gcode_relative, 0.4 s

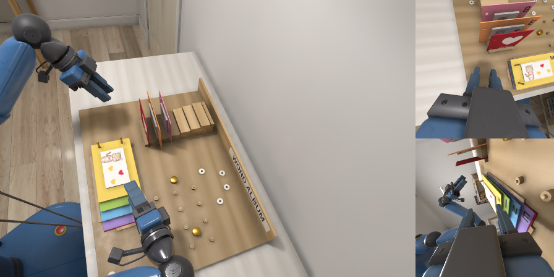R 429 -31 82, -21 95 -22, 0 -22 -98, 50. L 415 282 124, 54 -20 -82, -34 -94 0, 24. Base. Camera 444 -284 692, 30 49 -82, 93 -34 14

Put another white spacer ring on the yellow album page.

T1 G91 G1 X59.6 Y10.6 Z-6.7 A-20.0 B-10.6 C4.1 S25.4
